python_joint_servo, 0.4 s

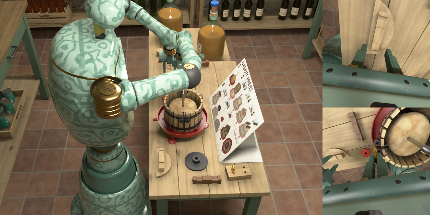R joints 94 -11 -98 76 -120 99 66, 401 131 223, 0 1 -100, -16 -99 -1, 7. L joints 67 68 -90 108 93 -80 -33, 392 363 85, 0 1 -100, 99 -17 0, 43. Torso joints 363. Base. Camera 69 -1198 1366, 12 70 -70, 98 -18 -1
right.servo_j([1.639, -0.188, -1.703, 1.329, -2.098, 1.724, 1.150])
right.gripper.move(0.007)
left.servo_j([1.162, 1.193, -1.575, 1.878, 1.618, -1.398, -0.581])
left.gripper.move(0.043)
torso.move(0.363)
base.move(0.000, 0.000, 0.000)

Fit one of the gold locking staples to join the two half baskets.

right.servo_j([1.618, -0.174, -1.715, 1.331, -2.108, 1.707, 1.161])
right.gripper.move(0.000)
